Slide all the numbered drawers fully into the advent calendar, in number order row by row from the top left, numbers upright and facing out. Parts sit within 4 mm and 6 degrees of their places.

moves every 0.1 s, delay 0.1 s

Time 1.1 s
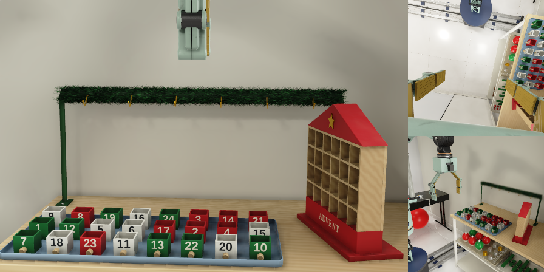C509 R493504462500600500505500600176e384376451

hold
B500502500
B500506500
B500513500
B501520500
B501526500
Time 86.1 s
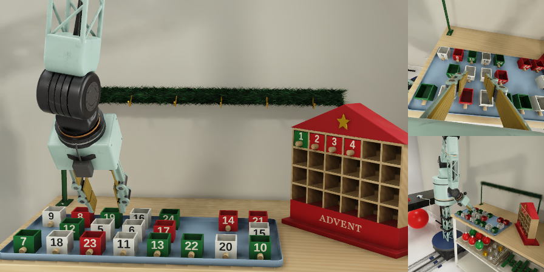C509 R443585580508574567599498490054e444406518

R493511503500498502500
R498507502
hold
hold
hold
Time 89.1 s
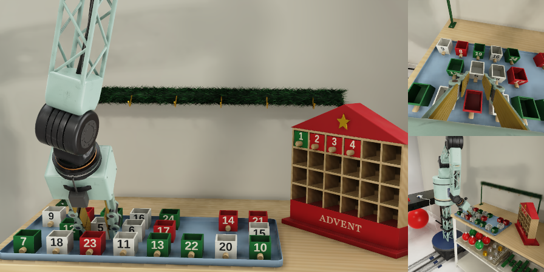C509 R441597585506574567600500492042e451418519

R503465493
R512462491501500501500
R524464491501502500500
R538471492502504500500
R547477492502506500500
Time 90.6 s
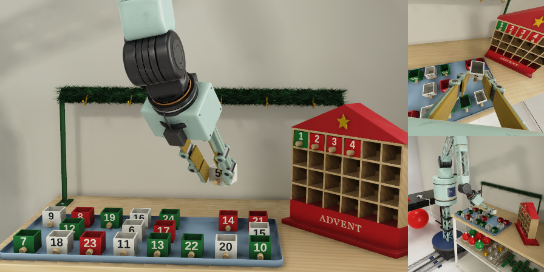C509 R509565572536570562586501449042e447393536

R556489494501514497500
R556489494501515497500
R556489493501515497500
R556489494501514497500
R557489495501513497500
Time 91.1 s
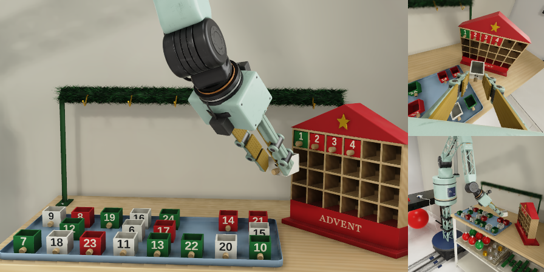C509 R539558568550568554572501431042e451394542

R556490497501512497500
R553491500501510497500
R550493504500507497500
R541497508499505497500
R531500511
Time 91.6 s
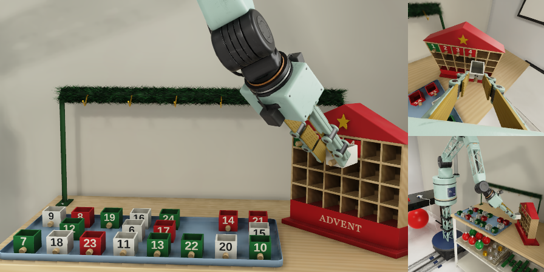C509 R566554568558566548563501422042e457399550

R521501510
R513501508
R506501505
hold
hold
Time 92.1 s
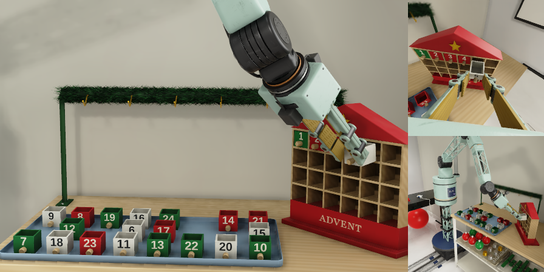C509 R572555571560565546561500421042e459401553

hold
R503501502
R505500504
R506500505
R506500505
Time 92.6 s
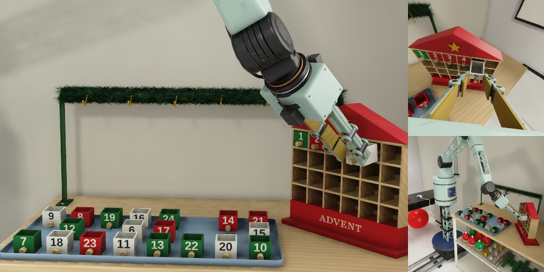C509 R574555572560565546561500421042e460402554

R505500504500500501500
R504500504499500502500
R505498505497500503500
R509497507496500504500
R511497508496501505500
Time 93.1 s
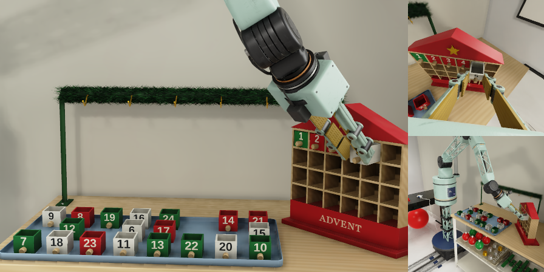C509 R577554575557569545562500421042e461402558

R511497508496501504500
R510498509497501502500
R508499507498500501500
hold
hold
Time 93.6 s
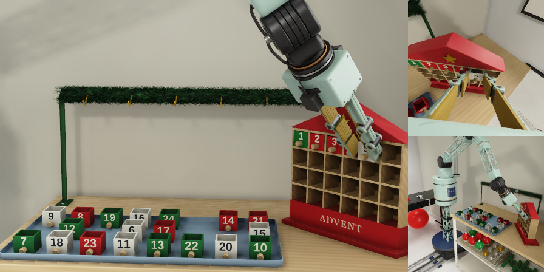C509 R582553579553574542562500421042e462402563

hold
R500500500500500500511
hold
hold
hold
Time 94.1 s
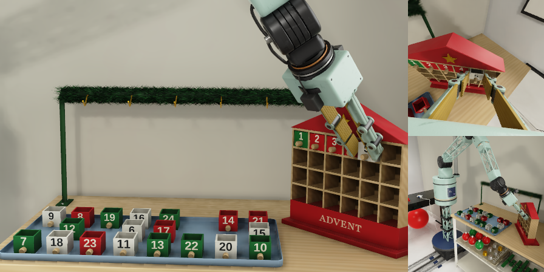C509 R582553579553574542562500421054e462402563

hold
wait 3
R497500497
R493500495
R489501494
R486502495
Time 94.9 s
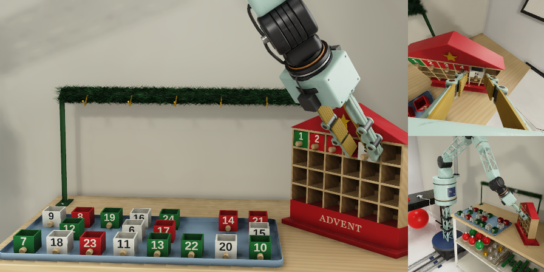C509 R579554577554573542561500421054e461400562

R482506500
R481508505
R485511509500500501500
R490511511
R498506510
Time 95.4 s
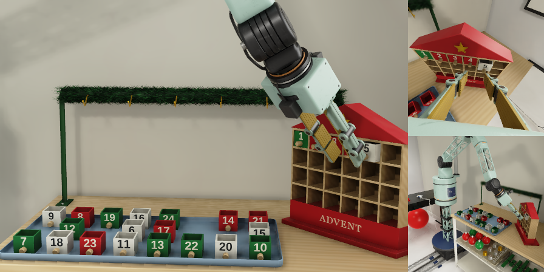C509 R571558580554573541561500421054e460399562

R505501507
R508499506
R508499506
R506499506
R503500504
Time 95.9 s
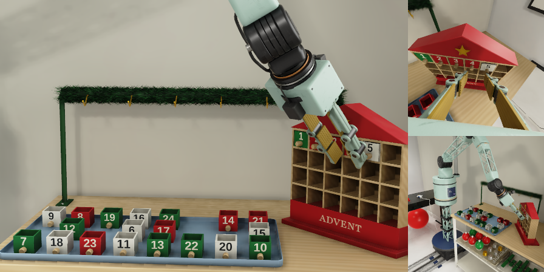C509 R574558583553574542561500421054e462400565

R502500501
R501500500
hold
hold
R495499496
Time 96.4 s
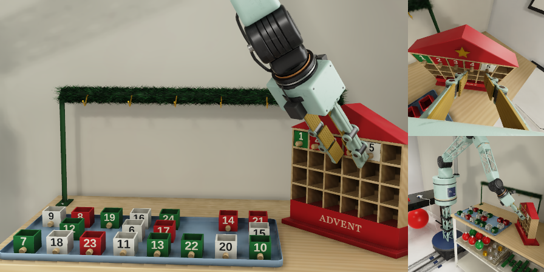C509 R575558583553574541561500421054e462400565

R488498491
R478497486
R469499484500499500500
R458504486500496500500
R450508489500493501500
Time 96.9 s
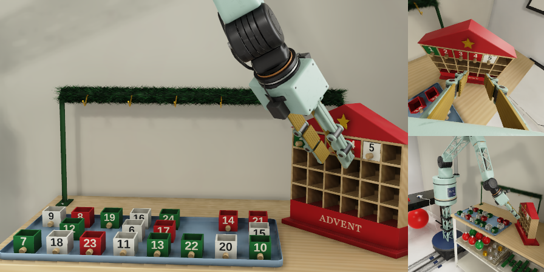C509 R561558577553573542563499422054e457394559

R448510494501490501500
R447512497501487502500
R446514500500485502500
R446515501500485502500
R446515501501485502500
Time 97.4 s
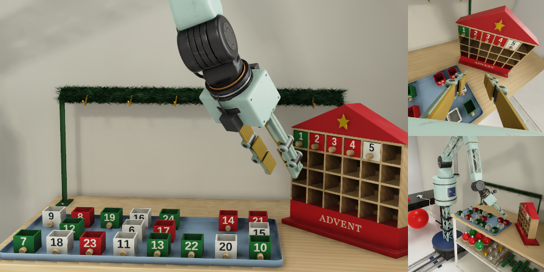C509 R532564576544574551577498436054e453392549

R446515500501484503500
R446515501501484503500
R446514501501484502500
R447515501500484502500
R447514500500484503500
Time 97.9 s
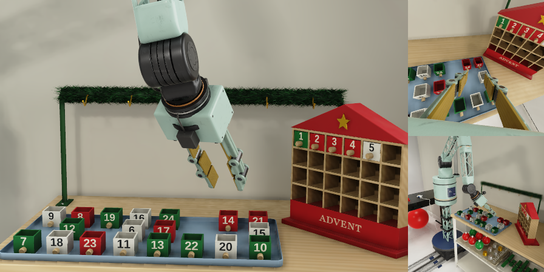C509 R503571576530574561591498459054e450395539

R446514501500484503500
R446515500500485502500
R446516501500485502500
R447516501500485503500
R451517501500488503500
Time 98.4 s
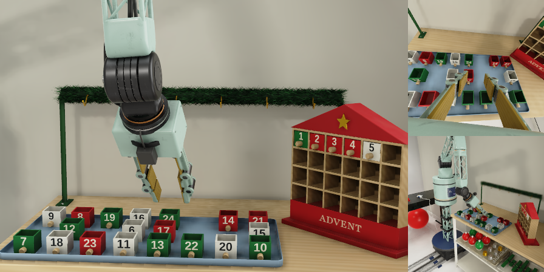C509 R475579577513574566599498483054e448399530

R456518503500491502500
R466518504500494502500
R475517504
R485514504
R493511504
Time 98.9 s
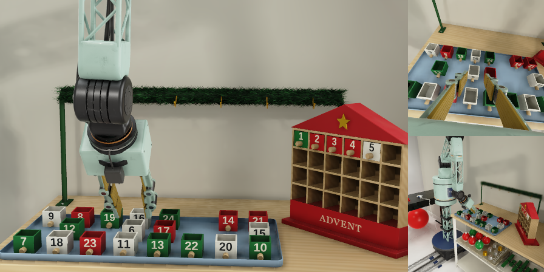C509 R459587579507574567600499491054e449407525

R498507503
R499502501499499501500
hold
hold
R501506502
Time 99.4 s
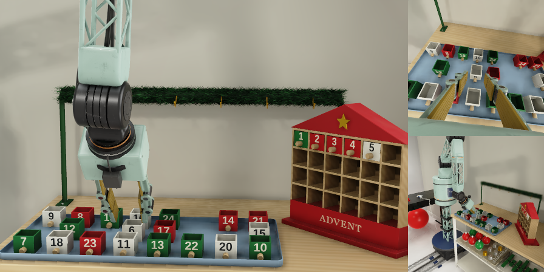C509 R458589580506574567600500492054e450408526

R500512504
R500518507
R500520508
R501519507
R501515505
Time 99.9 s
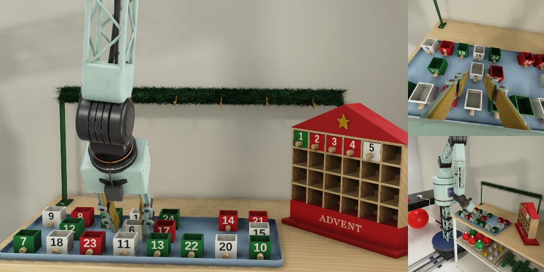C509 R458598583505574567600500492054e455417526

R500509503
R501504502
R500501501
hold
hold
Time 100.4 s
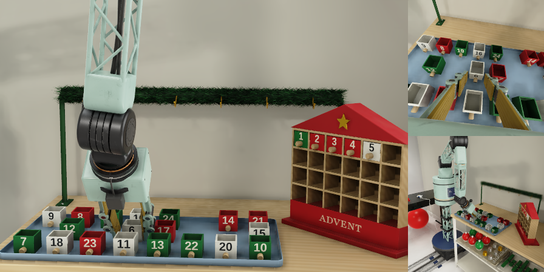C509 R458601584505574567600500492054e456420527

hold
R500500500500500500460
R500500500500500500460
R500500500500500500460
R501500500500500500460
R501500500500500500490
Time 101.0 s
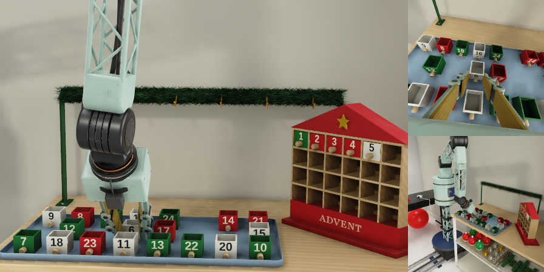C509 R458601584505575566600500492043e456419527

R500500500500500500490
R499500500500500500490
hold
hold
hold
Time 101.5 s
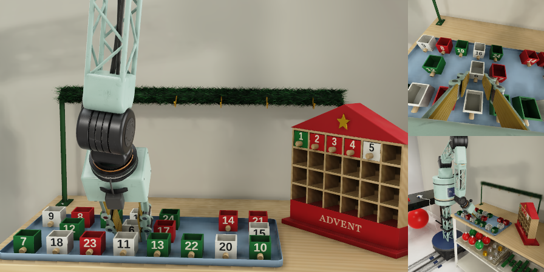C509 R458601584505575566600500492042e456419527

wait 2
R500494498
R500485497
R500474495
R501467493
R509464491
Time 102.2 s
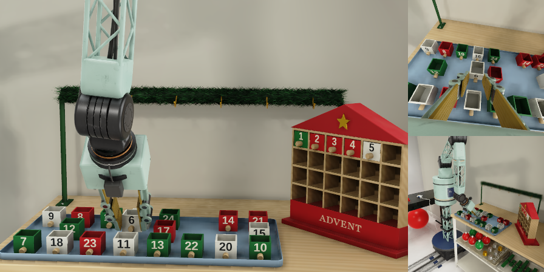C509 R458590582506575566600499491042e451409527

R520464489502501501500
R534470488502503501500
R543476488502506500500
R549482489502509498500
R552486489503512497500
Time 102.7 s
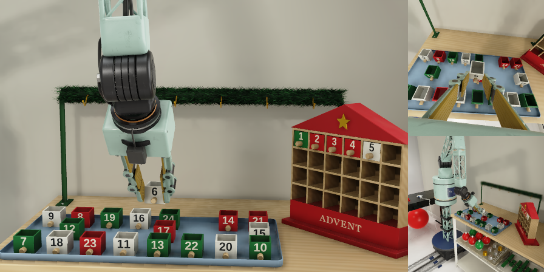C509 R477575576510574566599501484042e447397531

R553488489503514497500
R553489489502514497500
R553489490502514497500
R553489489502514497500
R553489489502514497500
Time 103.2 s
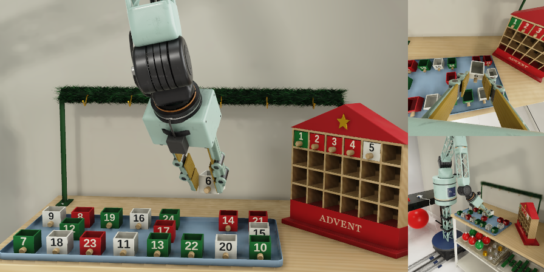C509 R505569569526572565592501462042e448397533

R552488489502515497500
R552488489501515497500
R553489489501514497500
R553489489501514497500
R553489489502515497500
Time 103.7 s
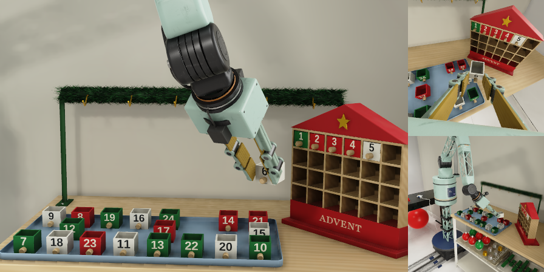C509 R533562563542569559581501441042e450398537

R552488489502515497500
R553489490501514497500
R554490491501513497500
R553490494500512497500
R550492497500510497500
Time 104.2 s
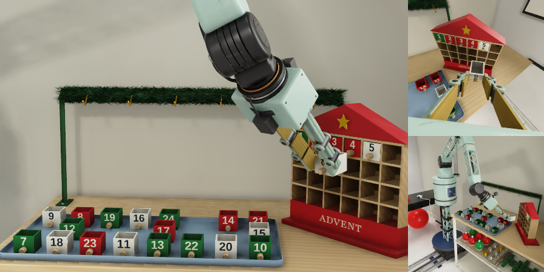C509 R561556558555567550566502425042e454401541

R545494501500507497500
R538497505
R529500509500503498500
R519501510
R512502508
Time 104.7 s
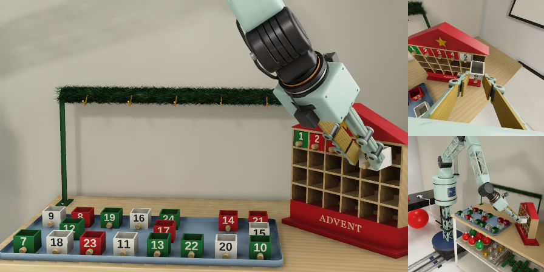C509 R579554560559566547562501421042e460407547

hold
R502501501
hold
hold
hold
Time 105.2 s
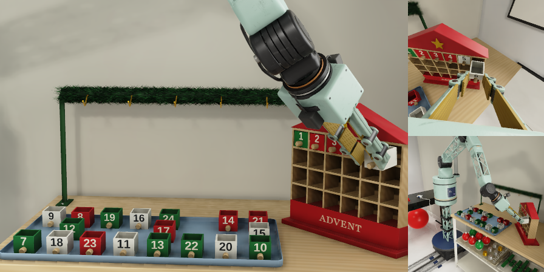C509 R580555561560566546561500421042e460408548

R502500502
R505500504
R506500505
R506500504
R505500504499500500500
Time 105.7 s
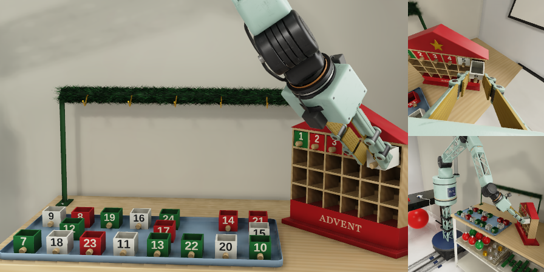C509 R582555563559566547561500421042e461409549

R504499504498500502500
R506497506497501504500
R509496507496501505500
R511497508495500504500
R511498508496500503500
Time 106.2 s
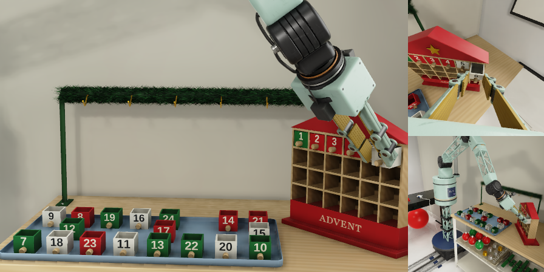C509 R586554566555572543561500421042e463407554

R510499508498501502500
R507499506499501501500
R503499503499500501500
R501500501
hold
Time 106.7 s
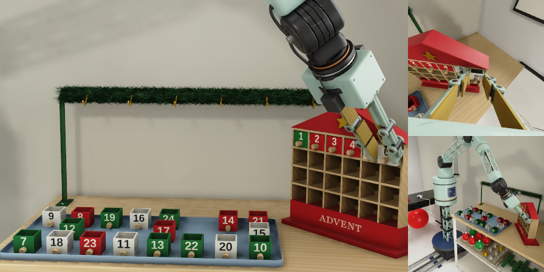C509 R589553568553574541561500421042e464408558

hold
R500500500500500500511
hold
hold
hold
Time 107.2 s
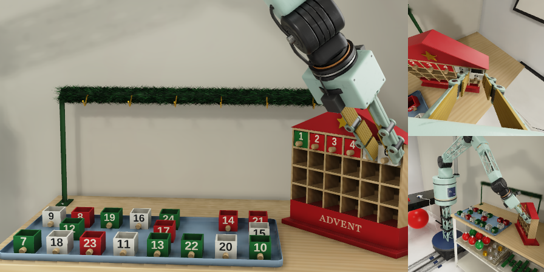C509 R590553568553574541561500421054e464408558

hold
hold
R497500497
R493500495
R489501494
R485503495
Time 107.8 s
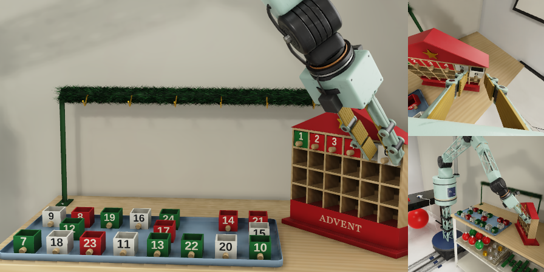C509 R587553567553574541561500421054e463406557

R482506499
R481508505
R485510510
R491510511
R498506509
